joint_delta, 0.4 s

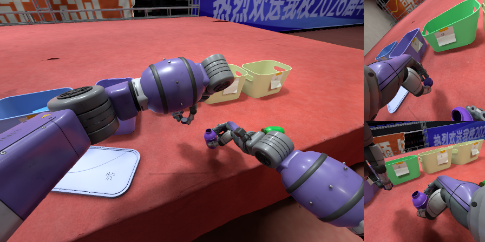R joints 77 32 -60 95 -143 39 -103, 609 12 63, 10 71 -70, 100 -6 7, 37, tips 15 20 124, 21 72 125, 3 72 125, -13 67 122. L joints 109 16 -77 75 43 -115 114, 614 120 129, 0 0 -100, -39 -92 0, 21, tips 16 -28 124, 24 -65 126, 6 -62 124, -10 -43 56. Torso joints 387. Camera 183 20 477, 76 19 -63, 24 -97 0

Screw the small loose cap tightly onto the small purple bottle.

R387455576506422409602485t502539486i500477493m501487496r500495498 L570469392463640500638483t501485496i498510497m500503499r500500500
